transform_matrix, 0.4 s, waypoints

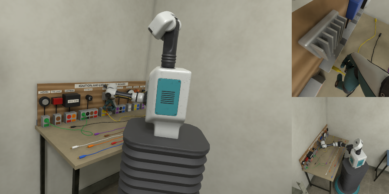R 413 -616 61, 48 13 -86, -53 -75 -41, 10, tips 16 29 106, 17 66 108, 7 43 69, -10 42 60, -21 39 54. Base. Camera 67 838 555, 2 -97 -22, -99 -5 12
matrix: 0.699 -0.525 0.485 0.413 -0.652 -0.746 0.133 -0.616 0.292 -0.409 -0.865 0.061; gripper: 0.010; thumb: 0.016 0.029 0.106; index: 0.017 0.066 0.108; middle: 0.007 0.043 0.069; ring: -0.010 0.042 0.060; little: -0.021 0.039 0.054
base: 0.000 0.000 0.000

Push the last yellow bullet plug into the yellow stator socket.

matrix: 0.885 -0.337 0.322 0.410 -0.419 -0.878 0.233 -0.590 0.204 -0.341 -0.918 0.076; thumb: 0.017 0.029 0.106; index: 0.017 0.065 0.107; middle: 0.007 0.043 0.074; ring: -0.010 0.040 0.065; little: -0.021 0.039 0.057
